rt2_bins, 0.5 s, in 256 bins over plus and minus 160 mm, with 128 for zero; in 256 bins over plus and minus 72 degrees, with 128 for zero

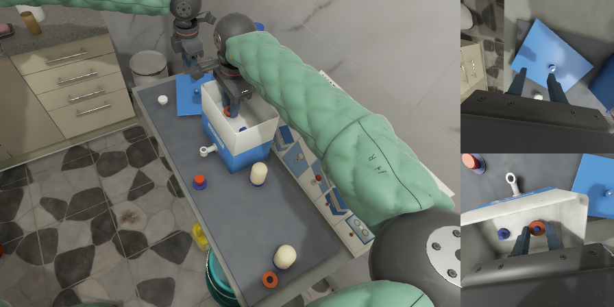R 791 132 121, 0 0 -100, 25 97 0, 31. L 836 357 87, 0 0 -100, -26 -97 0, 42. Camera 410 -225 664, 42 38 -82, 72 -69 5

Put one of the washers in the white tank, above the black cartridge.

0 128 128 126 128 128 128 160 128 128 128 128 128 128 157
